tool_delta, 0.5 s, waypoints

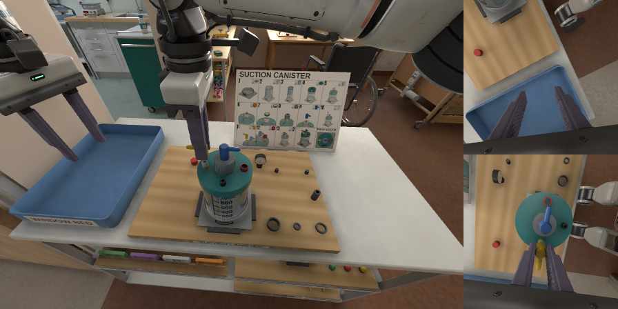R -61 254 270, 0 100 0, -6 0 -100, 20. L -325 259 288, 0 100 0, -39 0 -92, 55. Base. Head 3 45. Camera 506, 0 71 71, 100 0 0

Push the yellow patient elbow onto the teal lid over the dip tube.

R500501516501500499480 L500500500 B500500500 E499500
